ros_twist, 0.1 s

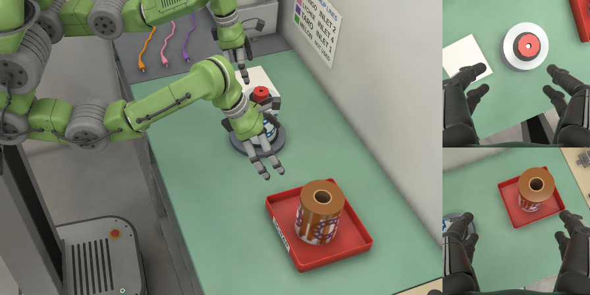R 585 -326 240, 52 -13 -84, -25 -97 0, 126, tips 19 -71 146, 18 72 146, -18 72 146, -18 -72 146. L 598 -22 237, 24 -13 -96, -36 -93 3, 89, tips 19 52 146, 18 -52 147, -18 -52 146, -18 53 147. Base. Camera 271 -1090 1128, 17 66 -73, 97 -24 0

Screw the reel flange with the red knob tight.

right_twist: {linear: {x: 0.000, y: 0.000, z: 0.000}, angular: {x: 0.00, y: 0.00, z: 0.00}}
right_gripper: {position: 0.126}
right_thumb: {thumb_x: 0.000, thumb_y: 0.000, thumb_z: 0.000}
right_index: {index_x: 0.000, index_y: 0.000, index_z: 0.000}
right_middle: {middle_x: 0.000, middle_y: 0.000, middle_z: 0.000}
right_ring: {ring_x: 0.000, ring_y: 0.000, ring_z: 0.000}
left_twist: {linear: {x: -0.079, y: 0.082, z: 0.015}, angular: {x: -0.28, y: -0.38, z: 0.51}}
left_gripper: {position: 0.090}
left_thumb: {thumb_x: 0.000, thumb_y: 0.000, thumb_z: 0.000}
left_index: {index_x: 0.000, index_y: 0.000, index_z: 0.000}
left_middle: {middle_x: 0.000, middle_y: 0.000, middle_z: 0.000}
left_ring: {ring_x: 0.000, ring_y: 0.000, ring_z: 0.000}
cmd_vel: {linear: {x: 0.000, y: 0.000}, angular: {z: 0.00}}
